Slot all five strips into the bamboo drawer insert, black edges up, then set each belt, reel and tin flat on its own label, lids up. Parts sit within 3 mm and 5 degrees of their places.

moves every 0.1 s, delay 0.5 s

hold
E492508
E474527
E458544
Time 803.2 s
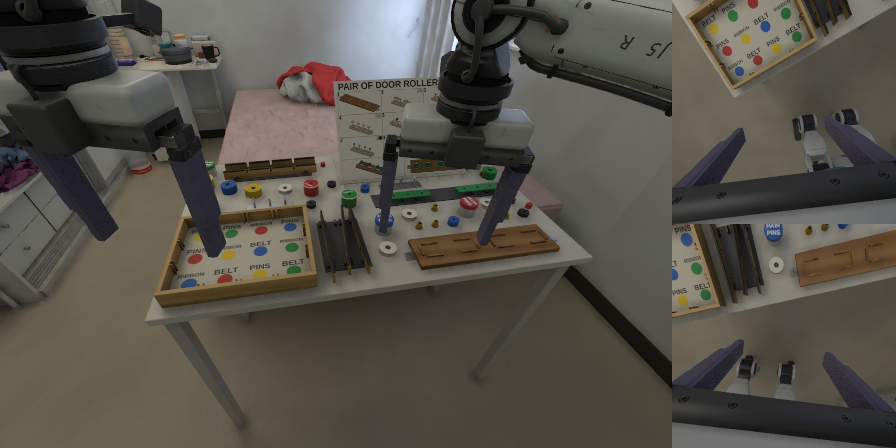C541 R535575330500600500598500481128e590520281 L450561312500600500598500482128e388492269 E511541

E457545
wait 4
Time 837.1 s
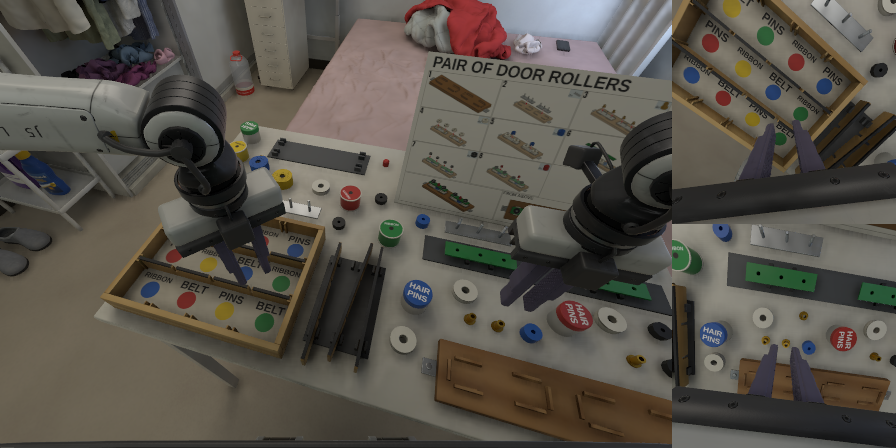C552 R567607296500600500597500474021e631534258 L468607308500600500587500549029e397525291 E500552

L519500497500518500500
L519501497500518500500
L518501496500518500500
L517500497500517499500e514497505
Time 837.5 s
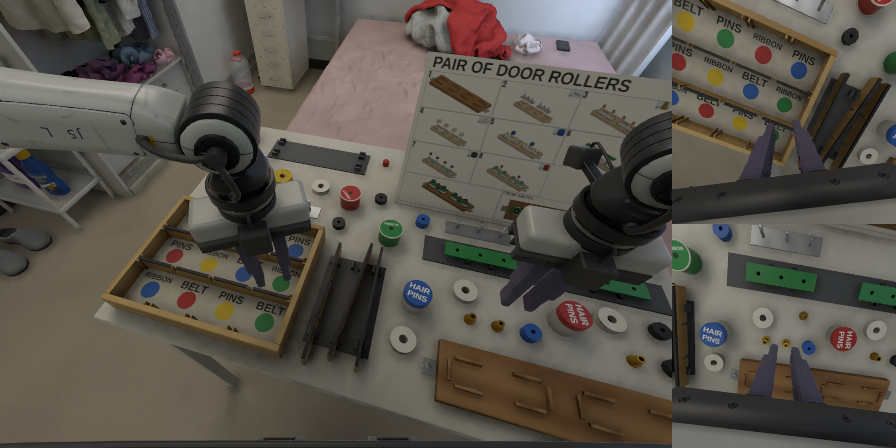C552 R567607296500600500597500474021e631534258 L477607306500600500598500522029e403526295 E500552

L514500497500515499500e513498504
L508501498500509500500
hold
L500500500
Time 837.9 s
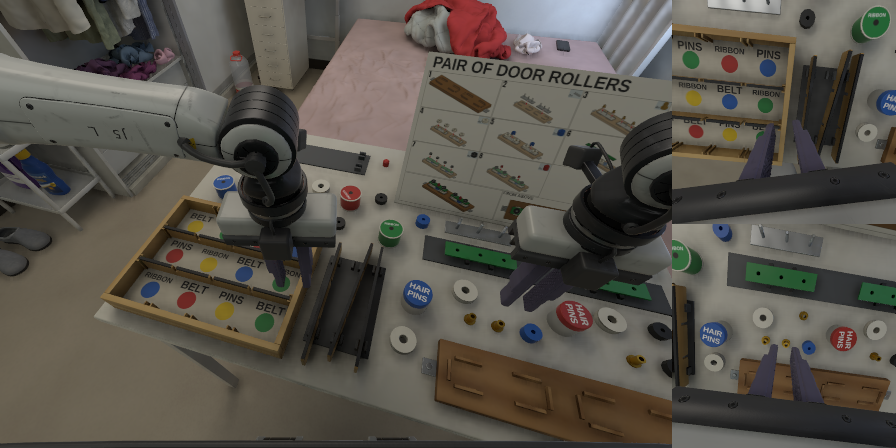C552 R567607296500600500597500474021e631534258 L485607305499600500600501494029e411527299 E500552

hold
L501501500
L505508500
L509517500
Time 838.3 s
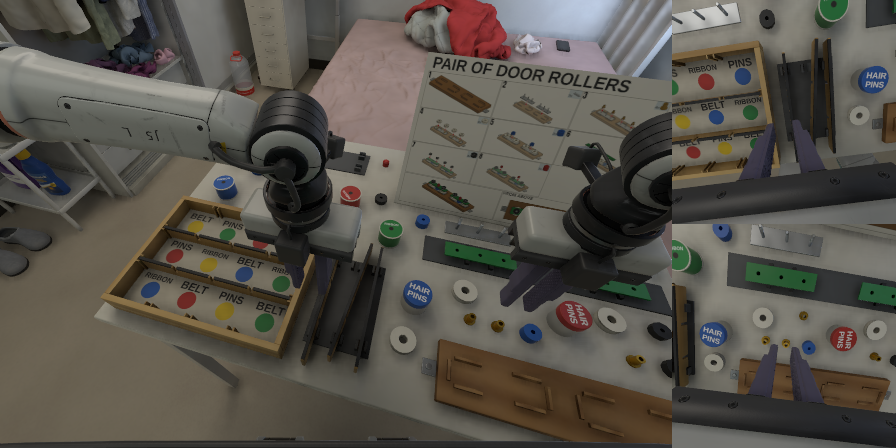C552 R567607296500600500597500474021e631534258 L491608304500600500596500473029e417526300 E500552

L509526500
L506532499
L503528499
L501520500
L500510501
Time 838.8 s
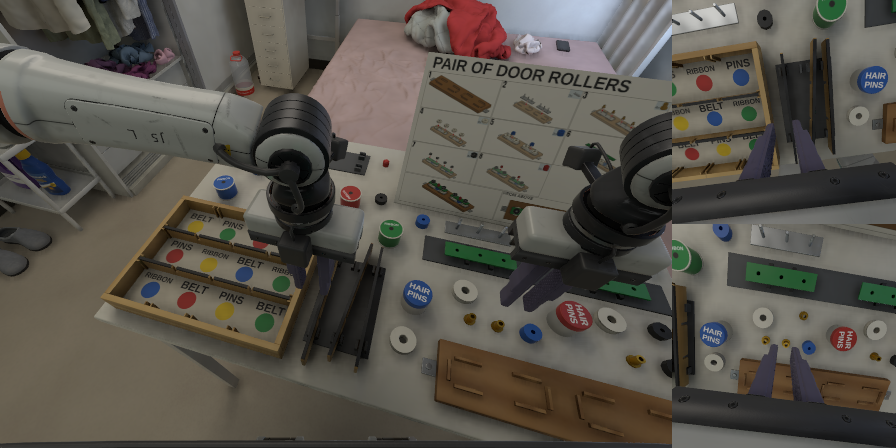C552 R567607296500600500597500474021e631534258 L492609304500600500596500473029e418527301 E500552

L500503500
hold
L500500500
L500500500500500500472
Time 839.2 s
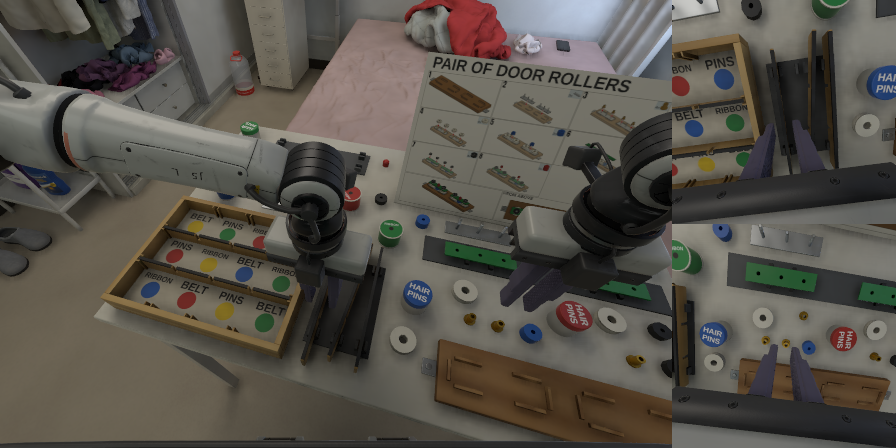C552 R567607296500600500597500474021e631534257 L494621303500600500596500473029e422534302 E500552

hold
L500500500
hold
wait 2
R499500500 L500498500
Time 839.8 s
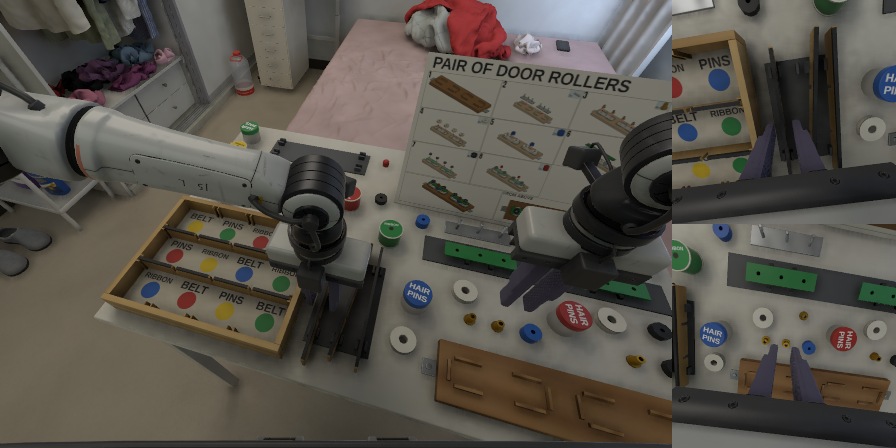C552 R567607296500600500597500474021e631534258 L494624303500600500596500473029e422536302 E500552

R491500501 L500491500
R481500501 L499481501
R467500503 L496469502
R456501504 L490462503
R450501504 L474472508
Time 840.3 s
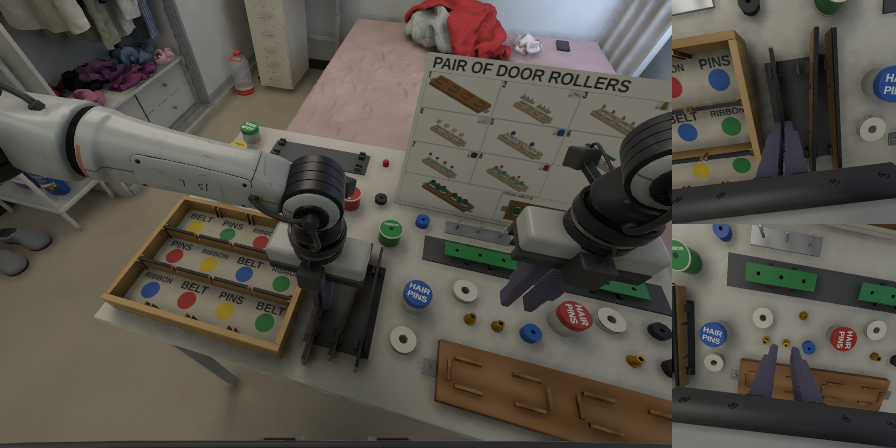C552 R567607296500600500597500474021e631534258 L494624303500600500596500473004e422536302 E500552

R449501503e462497544 L458488514
R448501504e457496541 L451498516
R448501504 L450501517e459499479
R453500503 L451502516e461499477
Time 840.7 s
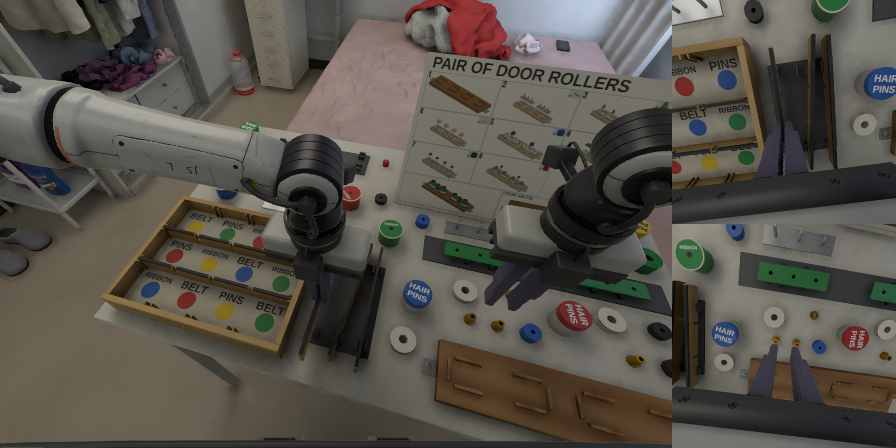C552 R559607297501600500597500474021e627534266 L494616304500600500596500473004e420531302 E500552

R460500503 L452502516e466500477
R470501502 L455502515
R480500502 L461501513
R490500501 L472501510
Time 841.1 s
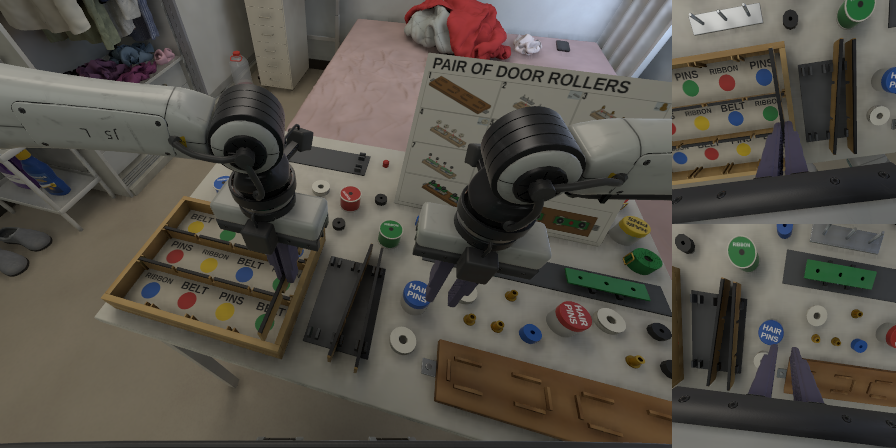C552 R537608299501600500596499474021e610533286 L478608309500600500596500473004e405528296 E500552

L482501506
L491500503
L497500501
hold
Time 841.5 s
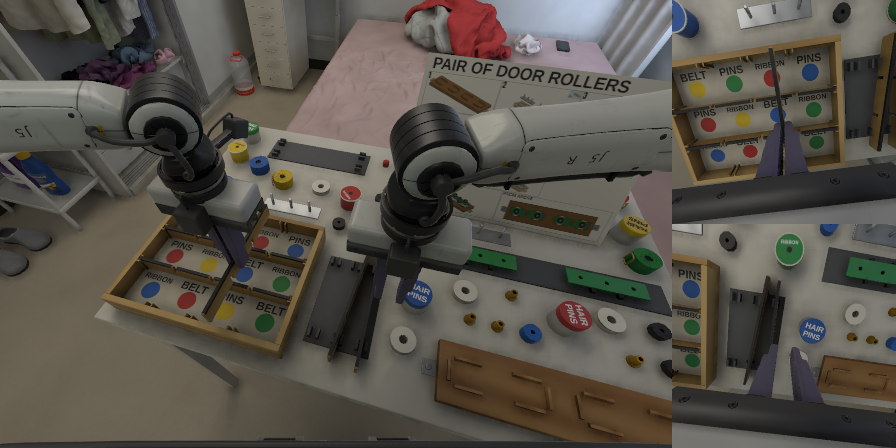C552 R519608300501600500596499474021e593533297 L457609316501600500596499473004e390528286 E500552

hold
R496508500500501500500 L500504499497500501500
R493518500 L500507499495500501500
R494527500 L500510499496500501500
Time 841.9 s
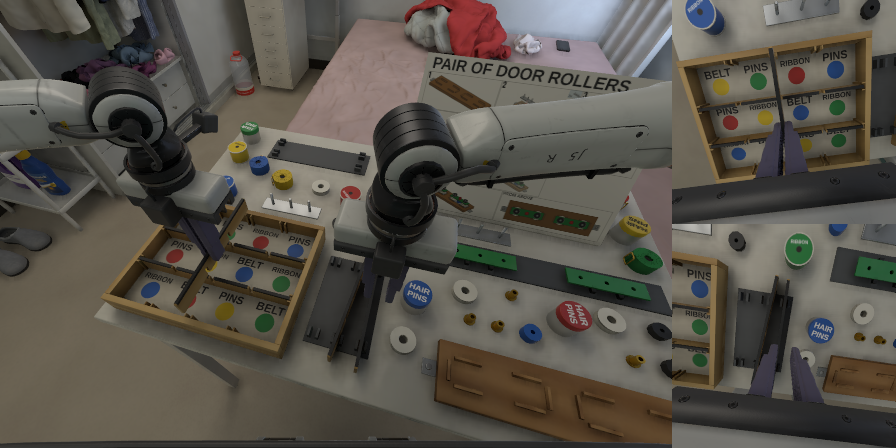C552 R516608300501600500596500474021e591533298 L448609319500600500596500473004e384529281 E500552

R496531500 L500510500
R498528500 L501507502
R499520500 L501504504
R500510500 L500504503502500499500
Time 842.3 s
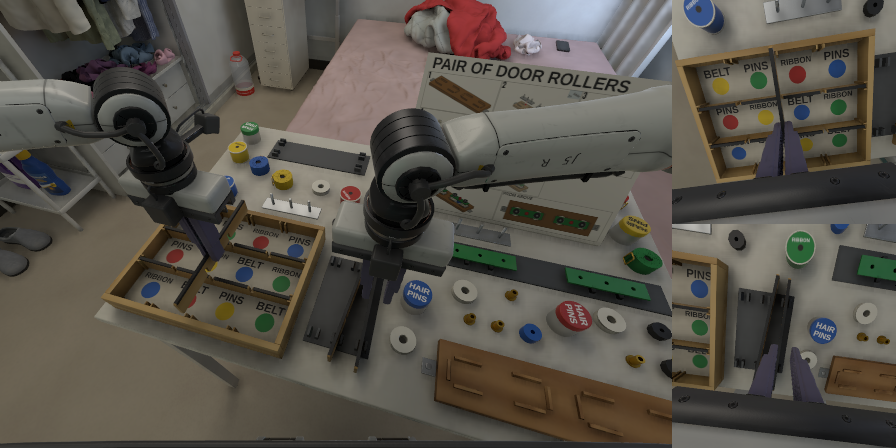C552 R515610300500600500596500473021e590534298 L448611319499600497596500473004e385529282 E500552

L500506501504500499500
L500510500504500499500
L500514499503500499500
L500515499
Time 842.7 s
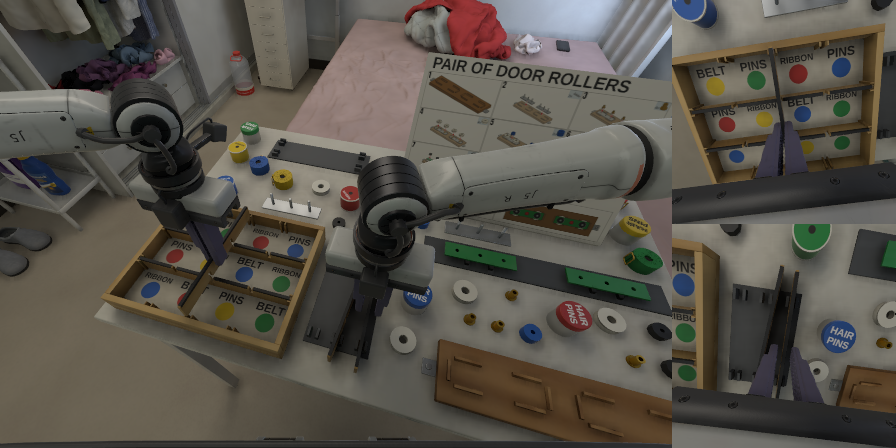C552 R514622300501600500596499473021e587540299 L448614319498600495596500473004e387531284 E500552

L500513499
L500508500
hold
hold
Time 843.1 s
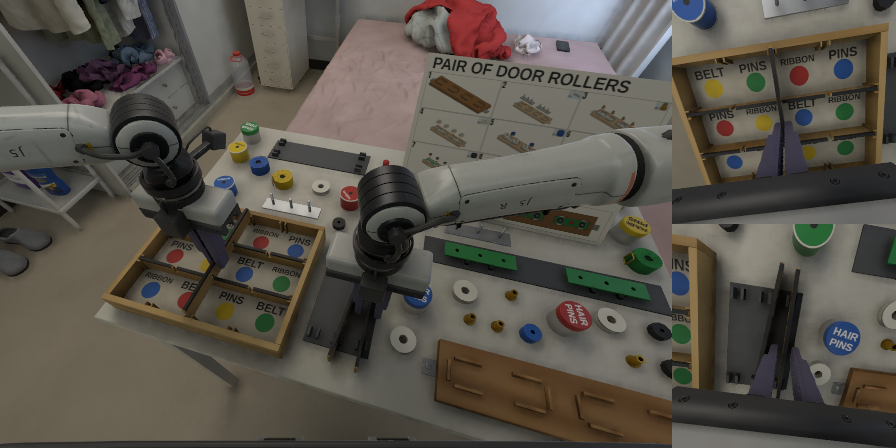C552 R514624300500600500596500473021e587542299 L448618319500600499596500473004e386532283 E500552

R500500500500500500479 L500501500500500500514
hold
hold
hold
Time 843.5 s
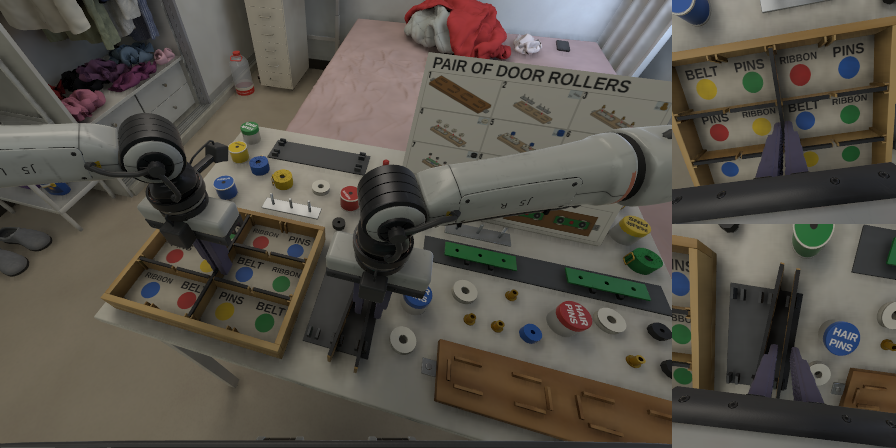C552 R514624300500600500596500473021e587542299 L448622319500600500596500473004e385535283 E500552

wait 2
R500495500 L500494500
R500486500 L500485500
R498474501 L497473499500499500500e496485495
R494463502 L491462496500498500500
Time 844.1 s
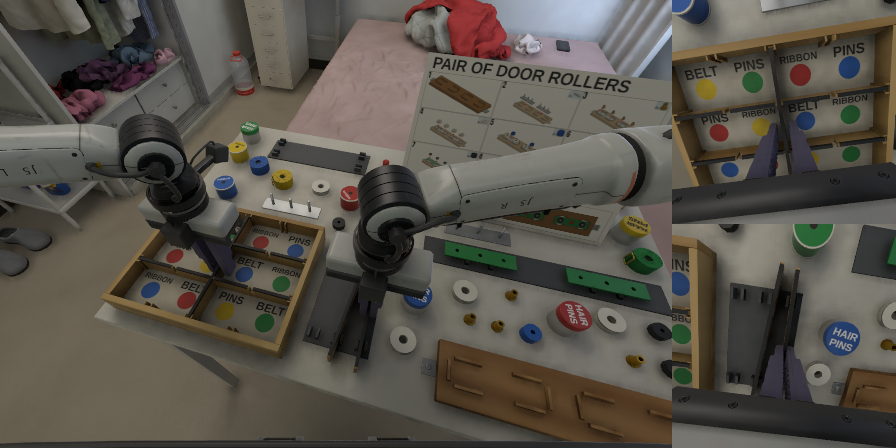C552 R514624300500600500596500473004e587542299 L448622319500600500596500473018e386535283 E500552

R481466505 L479466490500496500512
R464481511 L463482483500492500500
R452495514 L452496478499490500500
R448500515 L449502476499489500500
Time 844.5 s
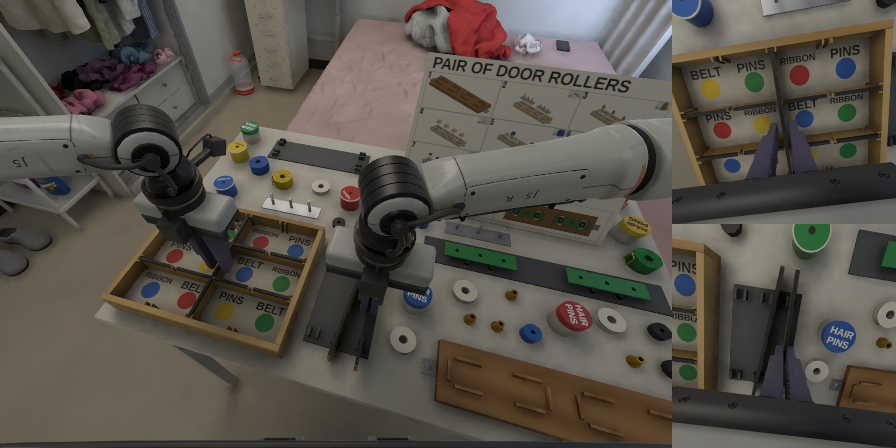C552 R514620300500600500596500473004e588540299 L448618319500600500596500473018e385534282 E500552

R449502515 L450503476499489500500
R449502516 L451502477500489501500
R451502515 L453502478500490501500
R456502513 L457502480499491500500
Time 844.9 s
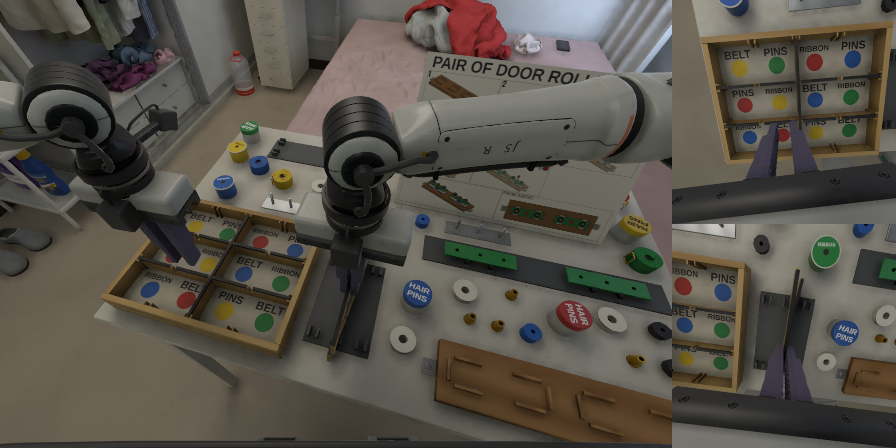C552 R503608303501600500596499473004e580534301 L436606314500600501598500482018e377528273 E500552

R465502511 L465501484499492500500
R475502509 L475501488500494501500
R486502506 L485501493500497501500
R494501502 L494500497
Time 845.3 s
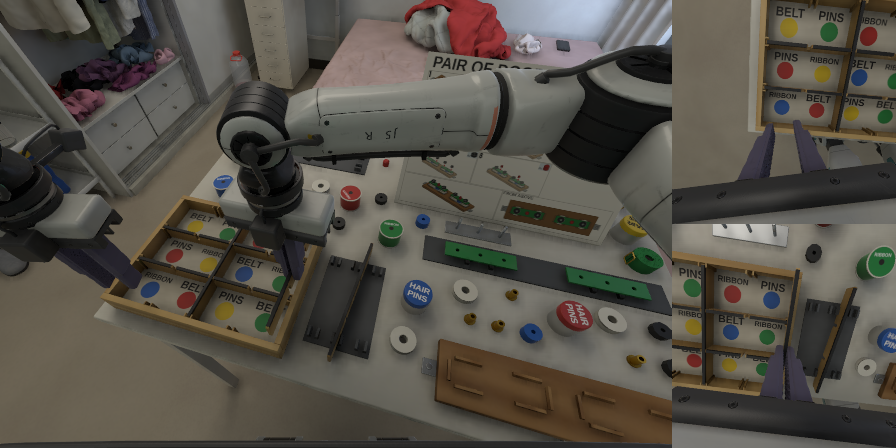C552 R480608310501600499596499473004e557535304 L414607303500600500600500498030e365532250 E500552

hold
hold
hold
hold
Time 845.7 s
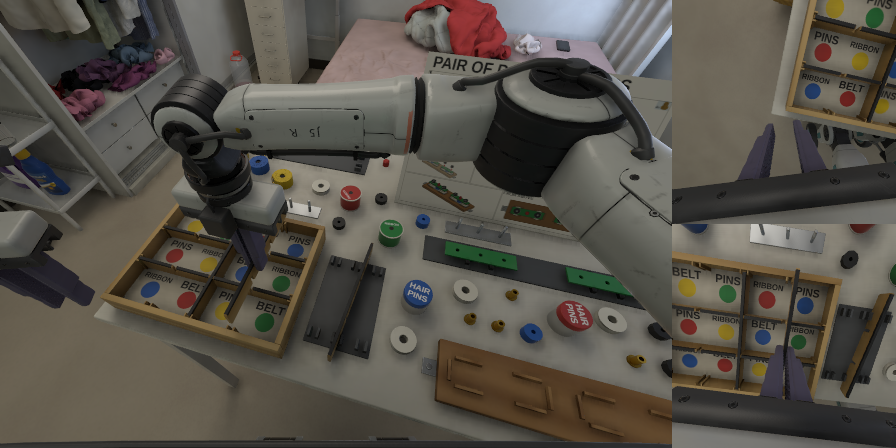C552 R467609314501600499596499473004e541536302 L401608297501600500600499509030e362536233 E500552

R500503498497500501500
R499506495495500502500
R499508496
R500509499
R501507502499500500500
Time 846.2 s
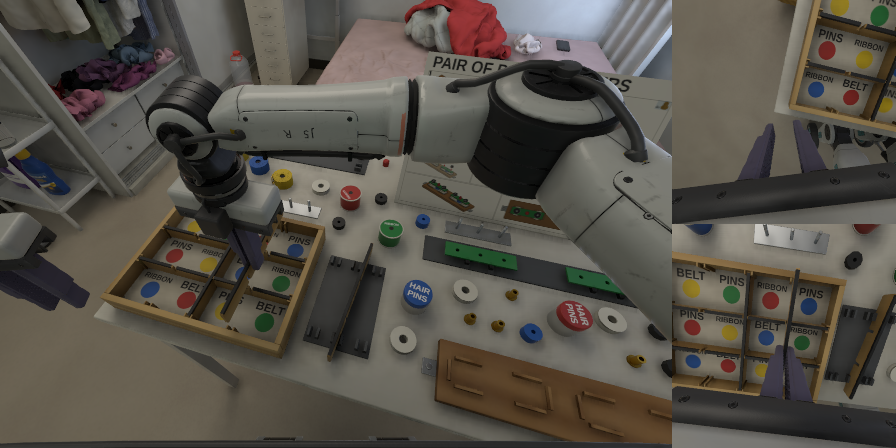C552 R466609314500600500596500473004e539537301 L400607297500600500600500509030e362536232 E500552

R501505503500500500500
R500505502502500500500
R500506500503500499500
R500510500503500499500
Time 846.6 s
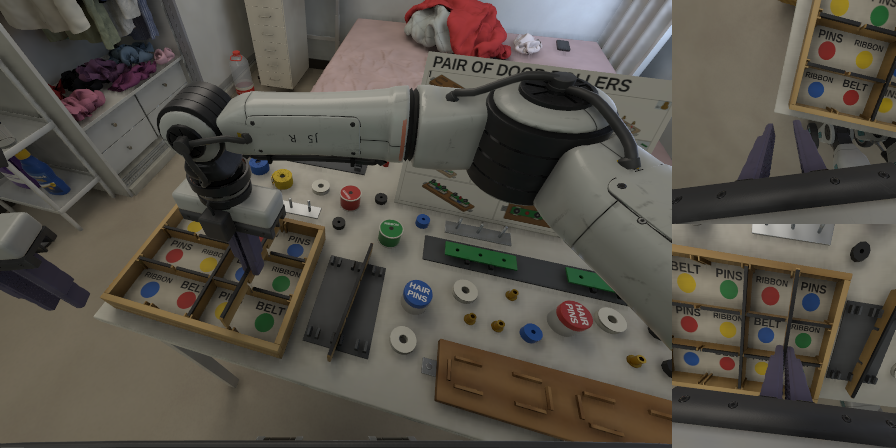C552 R465612313499600496596500473004e540539301 L400607297500600500600500509030e362536232 E500552

R500515499503500499500
R500515499
R500513499
R500508499
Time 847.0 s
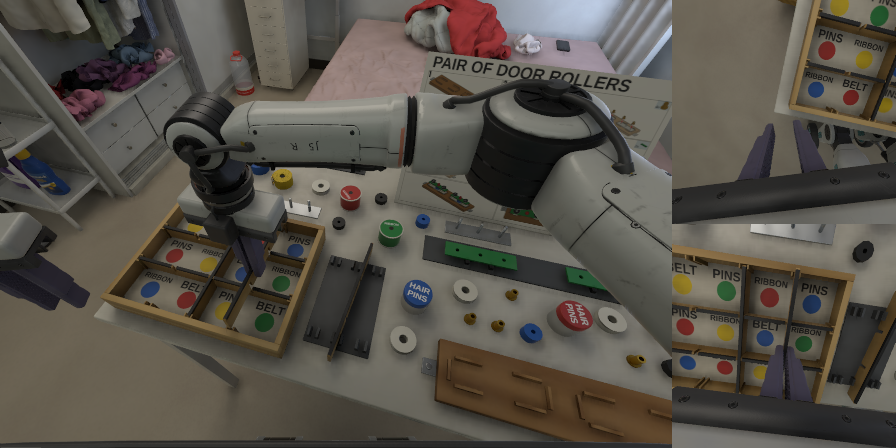C552 R466614314499600497596500473004e540540301 L400607297500600500600500509030e362536232 E500552

hold
hold
R500500500500500500514
hold
